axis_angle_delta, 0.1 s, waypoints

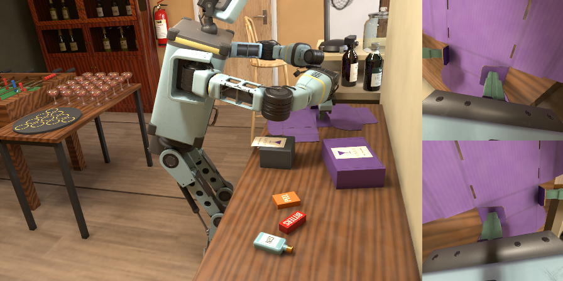R 535 -82 44, -1 42 -91, 0 91 42, 0. L 535 93 46, 0 -44 -90, 0 90 -44, 0. Base. Camera 289 -1592 675, -14 89 -43, 99 11 -10

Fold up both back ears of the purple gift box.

right position: -0.1 1.1 -1.5; rotation: -0.67 -0.73 -0.12 0.2
left position: 0.0 -1.1 -1.5; rotation: -0.02 -0.44 0.90 0.1; gripper: 0.0
base: 0.1 0.1 0.0
